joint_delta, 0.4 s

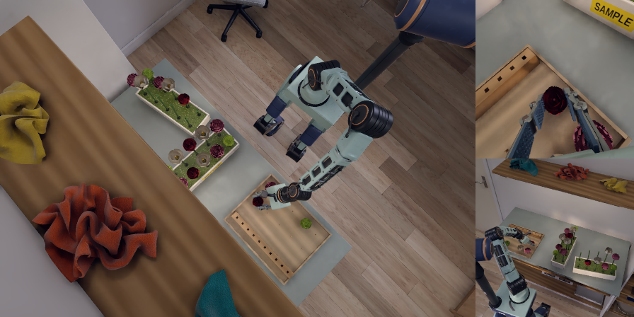R joints -54 44 -34 107 -12 22 76, 569 138 46, 41 -29 -87, -57 -82 0, 40. Torso joints 302. Base. Camera 647 80 1260, -13 -12 -98, -66 75 0

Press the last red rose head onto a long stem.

R497440485499491554479498 B500500500
